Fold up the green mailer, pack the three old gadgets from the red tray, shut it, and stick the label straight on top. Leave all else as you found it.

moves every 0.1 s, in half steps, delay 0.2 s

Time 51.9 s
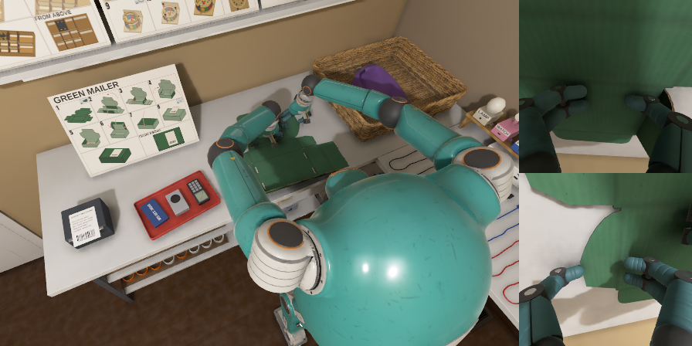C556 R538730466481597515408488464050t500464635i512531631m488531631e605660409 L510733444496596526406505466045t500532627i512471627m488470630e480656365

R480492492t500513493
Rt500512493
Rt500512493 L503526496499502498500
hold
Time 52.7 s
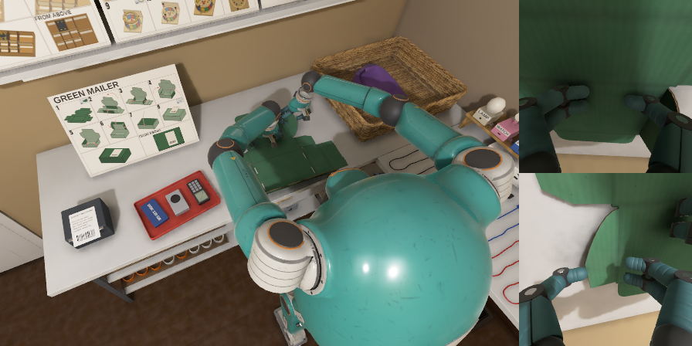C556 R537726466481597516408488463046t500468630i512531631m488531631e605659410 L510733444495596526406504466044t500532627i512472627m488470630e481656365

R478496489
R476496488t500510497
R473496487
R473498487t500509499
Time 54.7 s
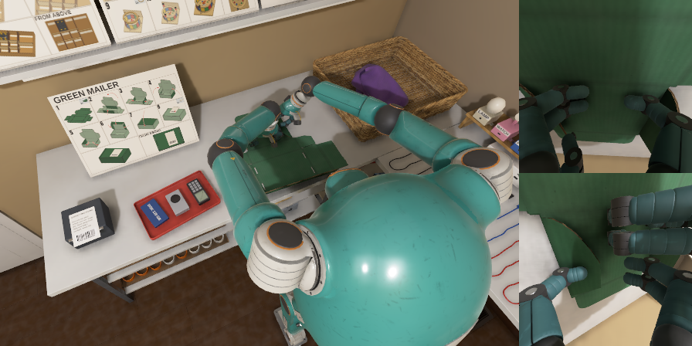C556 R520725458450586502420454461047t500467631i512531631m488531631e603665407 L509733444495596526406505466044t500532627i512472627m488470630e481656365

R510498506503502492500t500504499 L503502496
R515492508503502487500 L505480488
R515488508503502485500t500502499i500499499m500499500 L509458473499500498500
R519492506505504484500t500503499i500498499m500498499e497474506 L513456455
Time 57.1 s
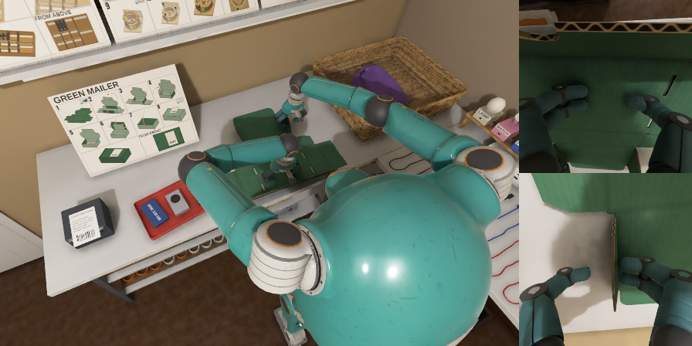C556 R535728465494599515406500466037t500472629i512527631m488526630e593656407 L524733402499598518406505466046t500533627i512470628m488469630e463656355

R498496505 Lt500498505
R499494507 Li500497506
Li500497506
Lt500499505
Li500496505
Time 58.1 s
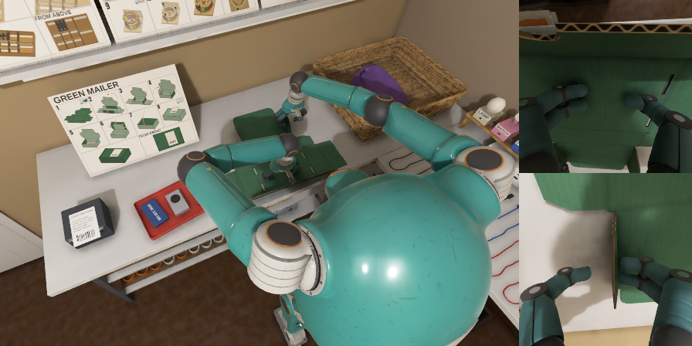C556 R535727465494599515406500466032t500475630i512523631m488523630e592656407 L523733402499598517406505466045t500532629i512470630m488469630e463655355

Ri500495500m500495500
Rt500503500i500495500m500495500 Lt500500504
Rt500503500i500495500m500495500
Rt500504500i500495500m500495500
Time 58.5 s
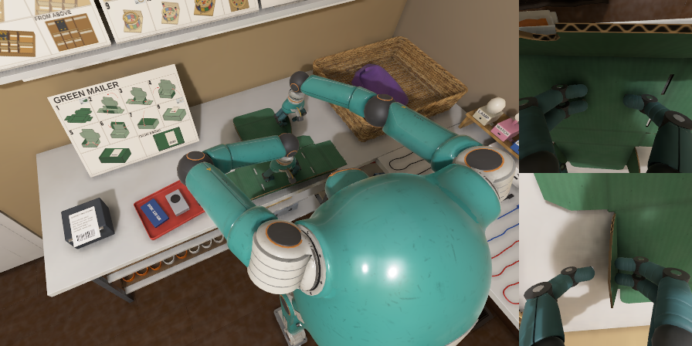C556 R535727465494599515406500466024t500477630i512519631m488519630e592656407 L523733402499598517406505466045t500531629i512470630m488469630e463655355

Rt500504500i500495500m500495500
Rt500504500i500498500m500495500 Li500494505
Rt500504500i500501500m500495500
Rt500504500m500499500 Lt500501504
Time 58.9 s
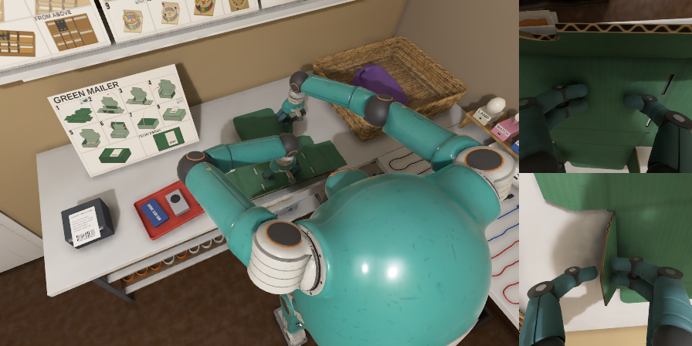C556 R535727465494599515406500466015t500482630i512514631m488513631e592656407 L523733402499598518406505466045t500532629i512470630m488469630e463655355

Rt500505500m500501500
Rt500505500
Rt500505500 Li500493505
Rt500504500
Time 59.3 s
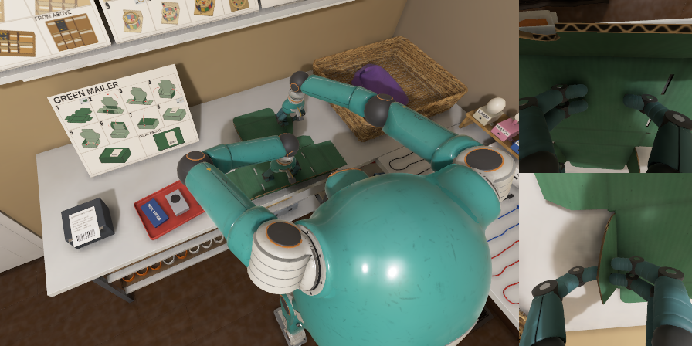C556 R535727465494599515406500466010t500487630i512515631m488512631e592656407 L523733402499598518406505466045t500532629i512470630m488469630e463655355

Rt500504500
Rt500500499i500499499m500499499
Rt500505496i500494497m500493497
Rt500510492i500489495m500489494 Lt500502504
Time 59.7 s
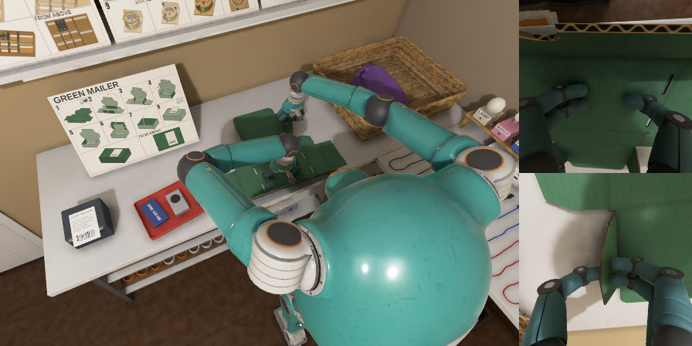C556 R535727465494599515406500466006t500491630i512515631m488513631e593656407 L523733402499598518406505466045t500532629i512469630m488469630e463655355

Rt500513490i500488493m500486492 Li500492505
hold
Ri500489495m500486493
Rt500510493i500489495m500486493
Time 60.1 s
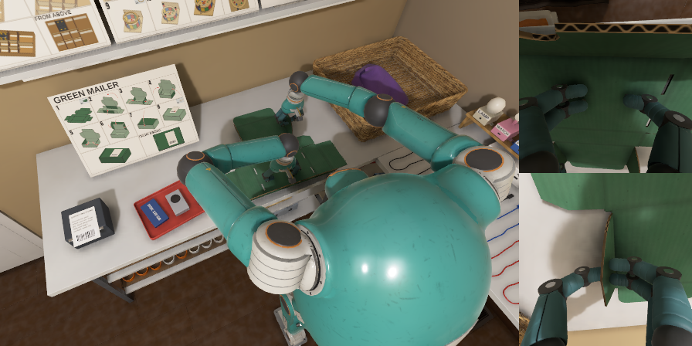C556 R534727465494599515406499465001t500494628i512512629m488512630e592656407 L523733402499598518406505466045t500531629i512469630m488469630e463655355

hold
Ri500489494 Lt500503504
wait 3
Rt500507496i500492496m500490495 Li500491505
Rt500502499i500498499m500497499
Rt500499500i500501500m500501500 Lt500504504
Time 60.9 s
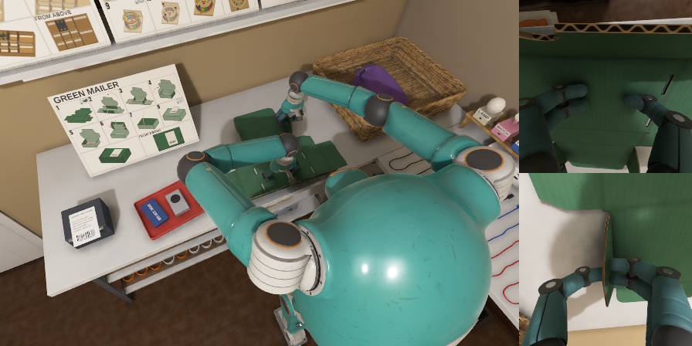C556 R534726465493599515406499465000t500494628i512512629m488512630e592656407 L524733402499598518406505467045t500531629i512469630m488469630e463655355

Rt500498500i500502500m500502500
Rt500497500i500503500m500503500
Rt500495499i500504500m500504500
Rt500484501i500514500m500513500
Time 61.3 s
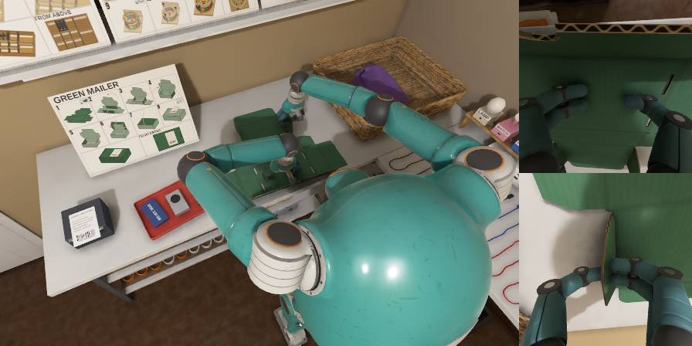C556 R535727465494599515406499466005t500492629i512514630m488513631e593656407 L524733402499598518406505467045t500532629i512470630m488469630e463655355

Rt500483501i500512501m500511500
Ri500508501 Li500490506
hold
hold
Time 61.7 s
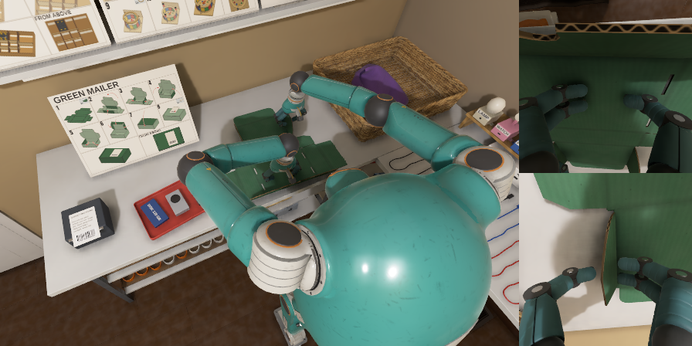C556 R535727465494599515406500466031t500477629i512525630m488524631e593656407 L524733402499598518406505467045t500532629i512470630m488469630e463655355

Li500489506
hold
Lt500504505
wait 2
Lt500505504
hold
Li500488505
R501504502
hold
R499504503 Li500487506
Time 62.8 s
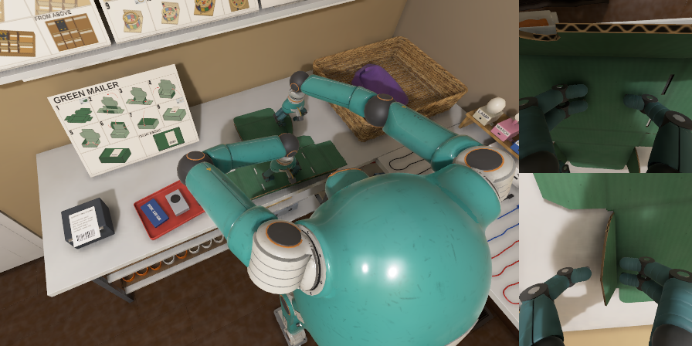C556 R535727465494599515406500466036t500473629i512526631m488526631e592656407 L524733402499598518406505467045t500532629i512470630m488469630e463655355

hold
Rt500502500i500499500m500499500
Rt500506500i500495500m500495500
hold
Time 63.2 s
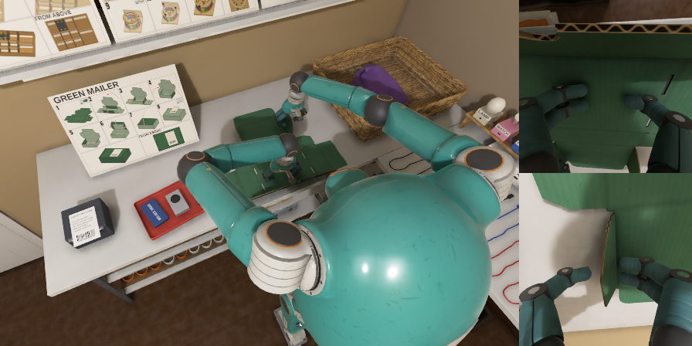C556 R535727465494599515406500466036t500473629i512526631m488526631e592656407 L524733402499598518406505467045t500532629i512470630m488469630e463655355

Ri500495500m500495500
Ri500495500m500495500 Li500486506
Rt500501500i500495500m500495500 Lt500506505
Rt500502500i500495500m500495500
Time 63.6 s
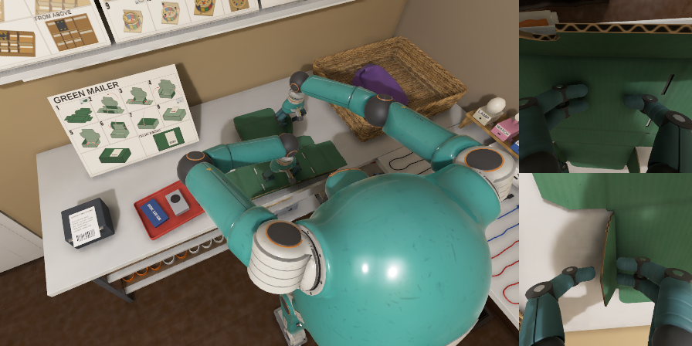C556 R535727465494599515406500466025t500479629i512521631m488521631e592656407 L524733402499598518406505467045t500532629i512470630m488469630e463655355

Rt500503500i500495500m500495500
Rt500504500i500495500m500495500
Rt500504500i500495500m500495500
Rt500504500i500495500m500495500 Li500485506
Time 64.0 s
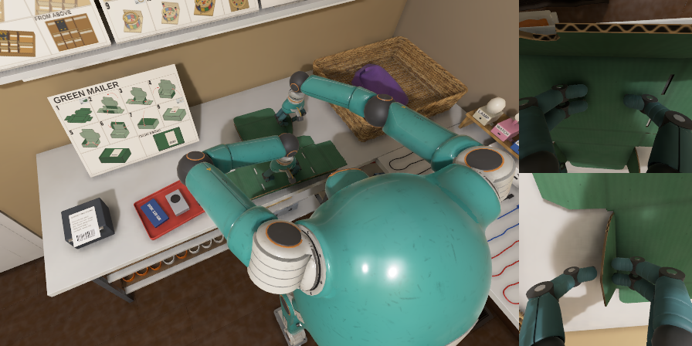C556 R535727465494599515406500466015t500482629i512514631m488514631e592656407 L524733402499598518406505467045t500532629i512470630m488469630e463655355

Rt500504500i500500499m500495500
Rt500504500i500501500m500495500
Rt500504500i500502500m500499500
Rt500500499i500499500m500499499
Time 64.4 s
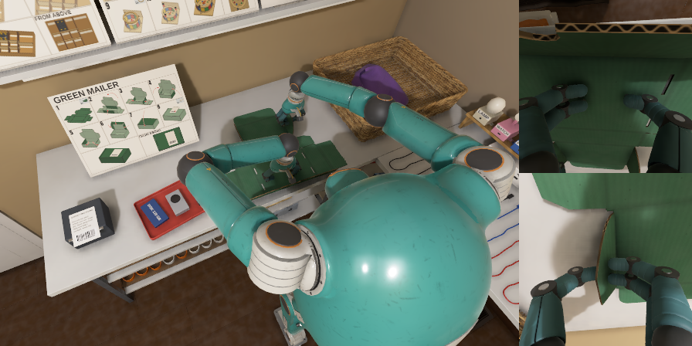C556 R535727465494599515406500466008t500486630i512512630m488510631e592656407 L524733402499598518406505467045t500532629i512470630m488469630e463655355

R501504502t500505496i500494497m500494496
Rt500510492i500490494m500489493 Li500484506
Rt500514490i500488493m500486491
R502502504499500498500t500512492 Lt500507505
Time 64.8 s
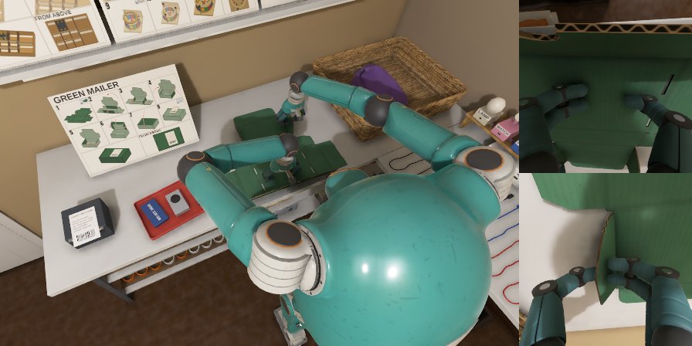C556 R535727465494599515406500466005t500488629i512510629m488510631e592656407 L524733402499598518406505467045t500532629i512469630m488469630e463655355

Rt500511493m500486492
R507504505t500510494
Ri500489494
Rt500510495m500485492
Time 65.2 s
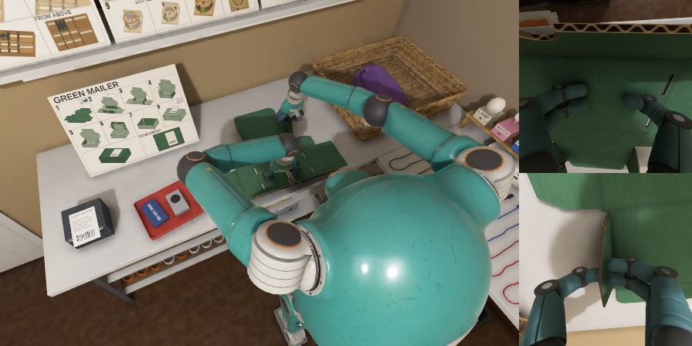C556 R534727465494599514406499465001t500491627i512509629m488509630e592656407 L524733402499598518406505467045t500531629i512469630m488469630e463655355

Lt500508504
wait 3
Rt500507496i500492495m500489494 Lt500508505i500484506
Rt500502499i500497499m500497499
Rt500499500i500501500m500501500
Rt500498500i500502500m500502500
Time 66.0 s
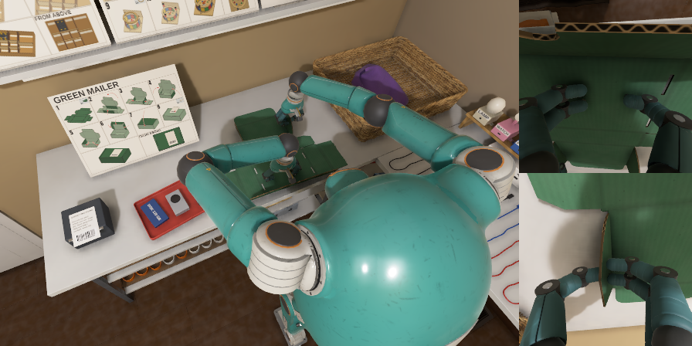C556 R534727465494599515406499465001t500491627i512509629m488509631e592656407 L524733402500598518406506467045t500532629i512469630m488469630e463655355

Rt500497500i500503500m500503500 Lt500509505
Rt500496500i500504500m500505500
Rt500486501i500514501m500515500
Rt500486502i500514501
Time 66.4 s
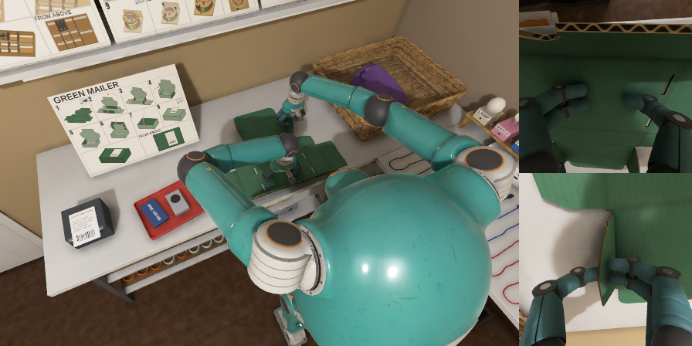C556 R535727465495599515406500466007t500488628i512512630m488512631e592656407 L524733402500598518406505467045t500532629i512469630m488469630e463655355

hold
Rt500495501
Ri500501500
Rt500499500
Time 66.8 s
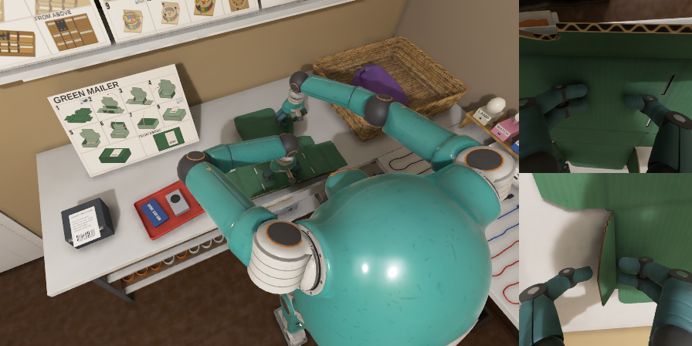C556 R535727465495599515406500466034t500474630i512525631m488525631e592656407 L524733402500598518406506467046t500532629i512469630m488469630e463655355

Li500483506
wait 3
R494504501500498500500t500501500m500499500
R487504500500496500500t500504499i500498499m500498499
R486502498500496500500t500501500i500499500m500499500
R488502499t500502499i500498499m500498499
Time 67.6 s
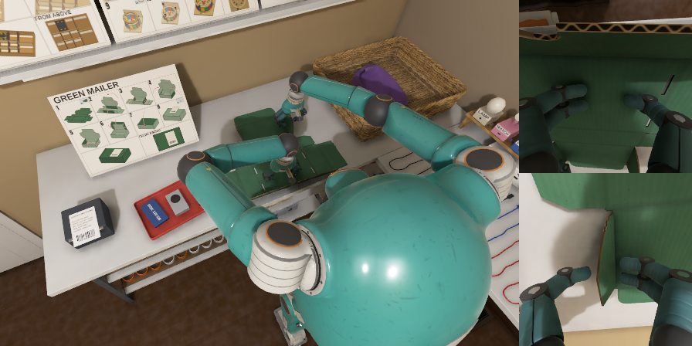C556 R535727465495599515406500465036t500473630i512526631m488526631e592656406 L524733402499598518406506467046t500532629i512469630m488469630e463655355

R494504501t500503498i500497499m500497499
Rt500505498i500496499m500496499 Lt500509505
Rt500498501i500501501m500501501
Rt500498502i500501501m500501501
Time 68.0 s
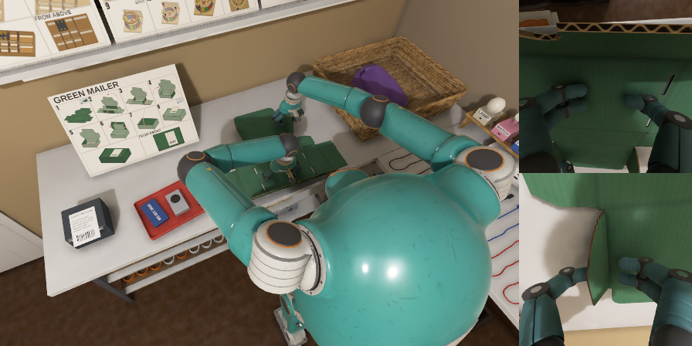C556 R532727465494599515407500463031t500476629i512524630m488524630e589655405 L524733402500598518406506467046t500532629i512469630m488469630e463655355

hold
Rt500504500i500496500m500496500
Rt500506500i500495500m500495500
Ri500495500m500495500
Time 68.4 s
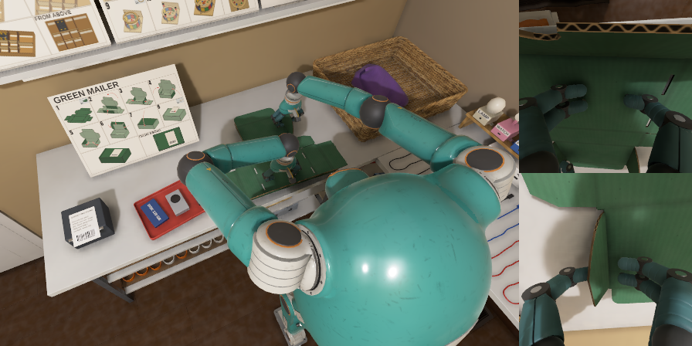C556 R532727465494599515407500463031t500475630i512523630m488523631e589655405 L524733402500598518406506467046t500532629i512469630m488469630e463655355

Ri500495500m500495500
Rt500502500i500495500m500495500
Rt500502500i500495500m500495500
Rt500503500i500495500m500495500
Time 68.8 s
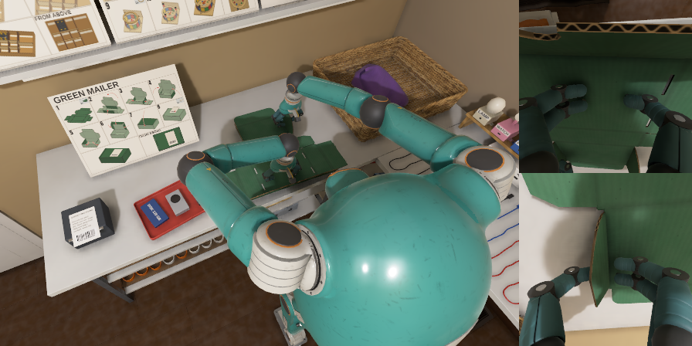C556 R532727465494599515407500463020t500481630i512518630m488518631e589655405 L524733402500598518406506467046t500532629i512469630m488469630e463655355

Rt500504500i500495500m500495500 Li500484506
Rt500504499i500495500m500495500
Rt500504499i500495500m500495500
Rt500504500i500495500m500495500
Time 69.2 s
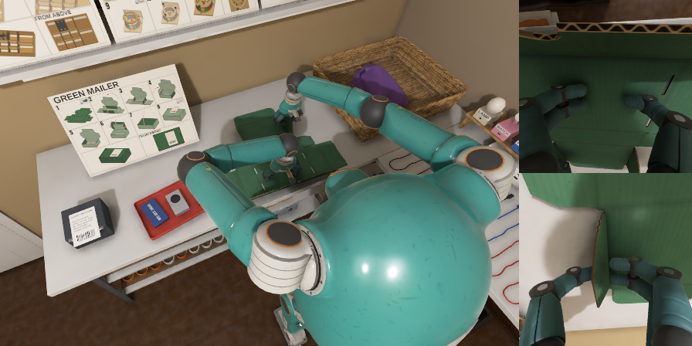C556 R532727465494599515407500463012t500484630i512512631m488512631e589655405 L524733402500598518406506467046t500532629i512469630m488469630e463655355

Rt500504500i500495500m500495500
Rt500500499i500499499m500499499
Rt500504496i500497497m500497497
Rt500510492i500492494m500493494
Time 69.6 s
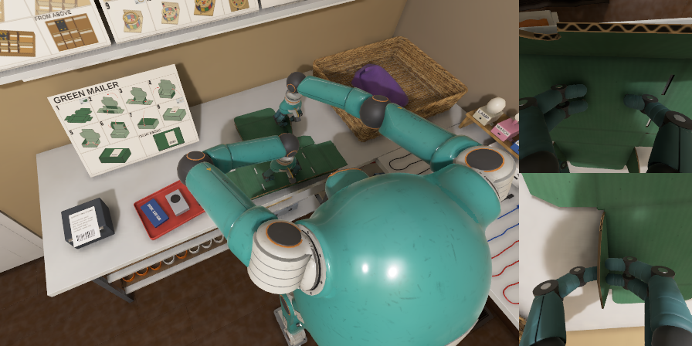C556 R532727465494599515407500463002t500488630i512507631m488507631e589655405 L524733402500598518406506467046t500532629i512469630m488469630e463655355

Rt500513491i500490493m500490493
Ri500490494
Rt500512493i500488494m500488494
hold
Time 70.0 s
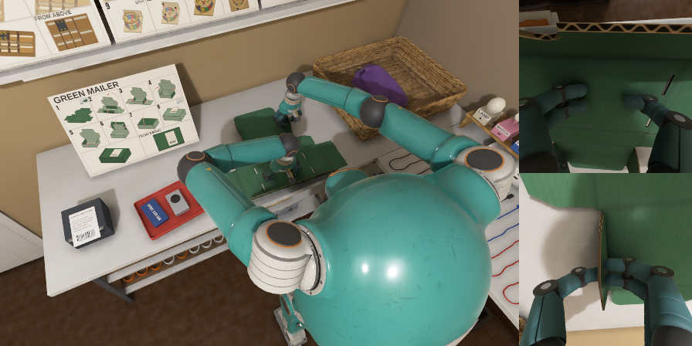C556 R532727464494599515407500463000t500490627i512506629m488506629e588655405 L524733402500598518406506467046t500532629i512469630m488469630e463655355

hold
R505502504499500498500i500488493m500488493
hold
hold
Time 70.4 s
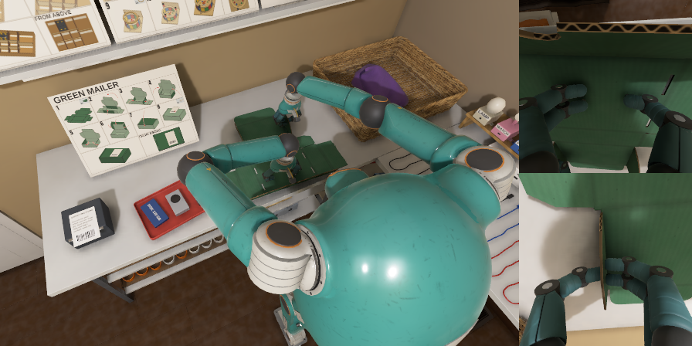C556 R531727464494599515407500463000t500491628i512506630m488506630e588655405 L524733402500598518406506467046t500532629i512469630m488469630e463655355

R507480496
R511458486 Lt500509506
R514450479
R513450477497500499500
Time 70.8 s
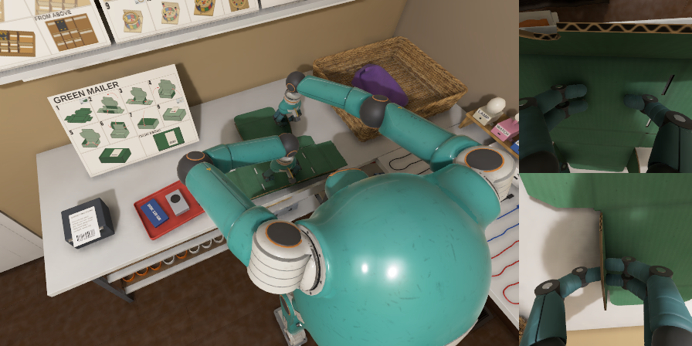C556 R532725464494599514407500463000t500491628i512506630m488506630e590655406 L524733402500598518406506467046t500532629i512469630m488469630e463655355

R511448478
R510446477496500497500 Li500485506
R515452468495502498500e536474513
R518460457495502498500 Lt500510505
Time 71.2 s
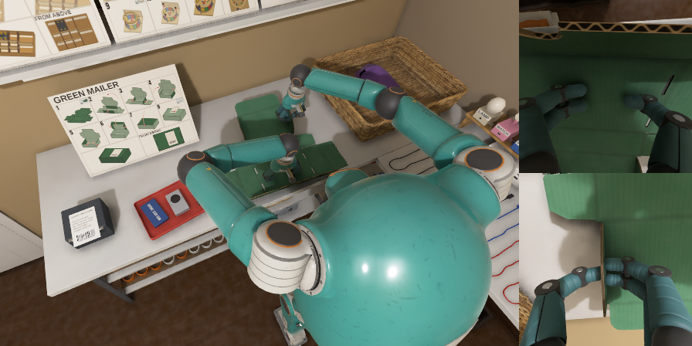C556 R534715458494599514407500463000t500490629i512505631m488505629e601652411 L524733402500598518406506467046t500532630i512468631m488469630e463655355

R522468450495500498500t500515490i500487491m500488494
R524472447494500497500 Li500486506
R523474445492500497500
R522476443492502497500
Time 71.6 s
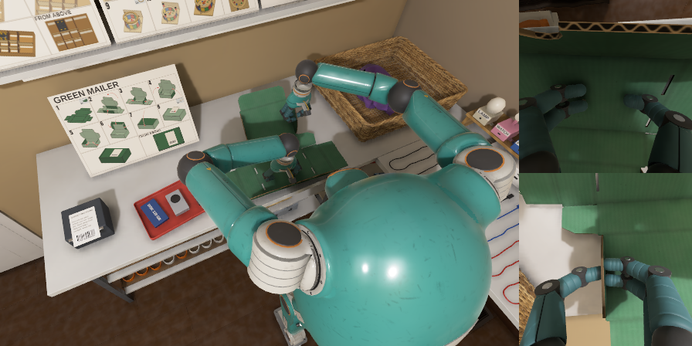C556 R538706449495599512407500463000t500490629i512504631m488505629e610648413 L524733402500598518406506467046t500532630i512468631m488469630e463655355

R523474445494502497500
R522474448492500497500 Li500487506
R519482454487500496500
R514484461483500493500
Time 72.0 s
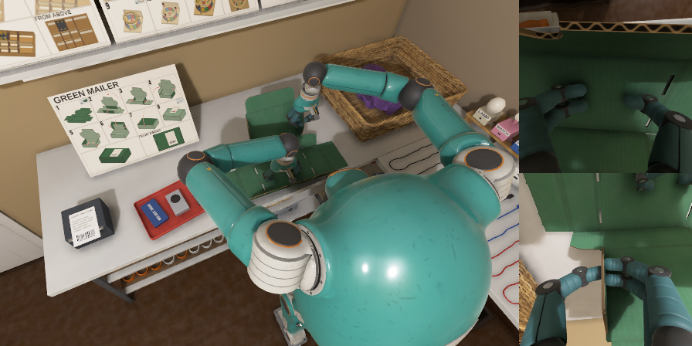C556 R544701435497600508407500463000t500490630i512505631m488505630e620647414 L524733402500598518406506467046t500532630i512468631m488469630e463655355

R511490465482500491500 Lt500509505
R511496465480500492500
R514504457473500491500e497504499 Li500489505
R515508451469500489500e493508499 Li500490505
